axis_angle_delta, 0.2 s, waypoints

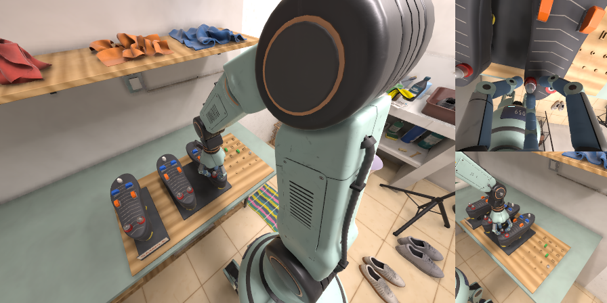R 356 -9 177, 0 0 -100, -28 -96 0, 33, tips 0 -24 146, 21 12 146, -21 12 147. Base. Camera 35 163 714, 53 -40 -75, -60 -80 0

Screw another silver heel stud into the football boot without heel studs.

rotation: 0.00 0.00 1.00 29.5; thumb: 0.0 0.1 0.0; index: 0.0 0.0 0.0; middle: 0.1 0.0 0.0
base: 0.0 0.0 0.0
